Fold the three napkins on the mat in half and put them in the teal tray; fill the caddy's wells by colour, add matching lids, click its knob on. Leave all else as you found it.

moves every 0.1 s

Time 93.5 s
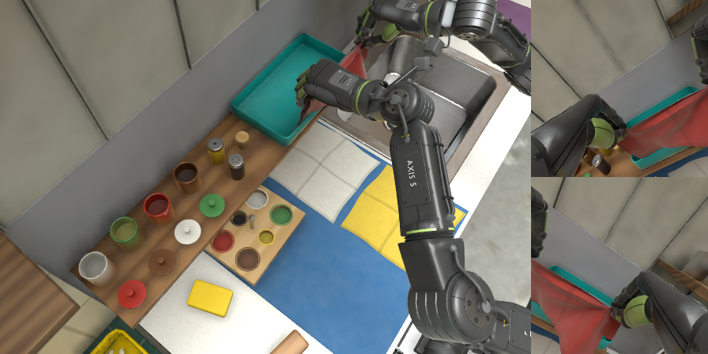C561 R554657420459589519428456554000t515535625i521547625m504547625r487547622l472549610e651671411 L526657382471589535572544446000t514460624i519448626m503449625r487453621l472451609e566644277

R514504467498499497500t502520493i499491496 L516504464497499496500
R513505465498498497500t502522492i499489495m501495497e500500500 L514504462497498496500
R512506464497498496500t502523491m501494497 L513506462497498497500
R511506464497498496500 L513507462497498497500
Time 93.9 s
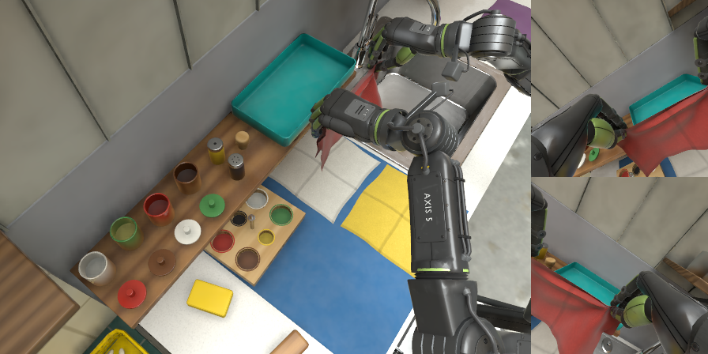C561 R559660404462592515425461554000t516536625i523548625m505547626r487547622l472549610e651671411 L532659366474592531575539447000t514460624i519448626m503449625r487453621l472451609e565644263

R510507464498498497500 L512508462497498497500
R510508465498498497500 L512508463498498496500e502504469
R510510466498498496500e495500495 L512510464498499496500
R510513466498498496500t501519493i496490496m499494497e498494497 L513513464497499497500
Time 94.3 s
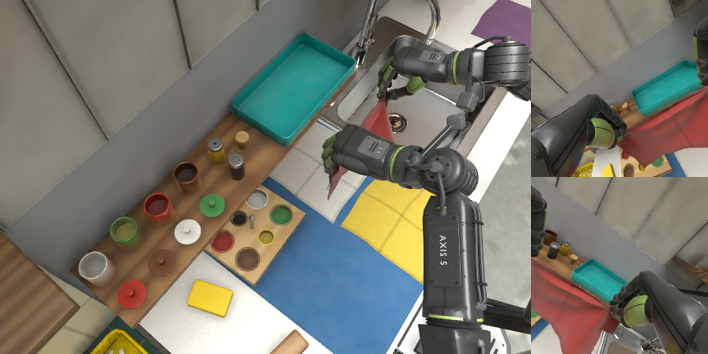C561 R563664389467594511422466553000t516537625i524548625m505547626r487547622l472549610e648672408 L537663350478594528578534448000t514460624i519448626m503449625r487453621l472451609e565646248

R509517465498498497500t500517494i496491496m499495497e499493498 L512517464497498497500
R508521464497497497500t501519493i497489495e500490498 L511521463497497497500
R508525464497497496500t502522492i498488495m501494497e499491497 L511526462497498496500
R508528464498498497500t502523491e497492495 L511529461498498496500
